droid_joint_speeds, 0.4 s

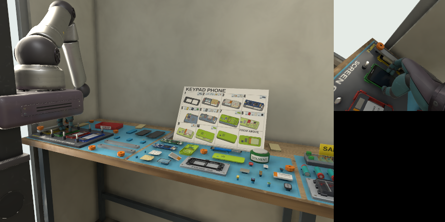R joints -36 56 -7 106 -83 -36 32, 391 316 838, 0 0 -100, 0 100 0, 42, tips 15 18 125, 23 75 125, 6 75 125, -10 40 66, -22 39 60. Torso joints 766. Base. Camera -368 -639 1130, 89 43 -17, 44 -90 2

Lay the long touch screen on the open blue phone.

[0.00, -0.27, -0.07, 0.10, -0.28, -0.05, 0.28, 0.38, 0.000, -0.022, -0.003, 0.000, 0.022, 0.000, 0.000, 0.021, 0.000, 0.000, 0.000, 0.000, 0.000, 0.000, 0.000, 0.000, 0.000, 0.000, 0.000]
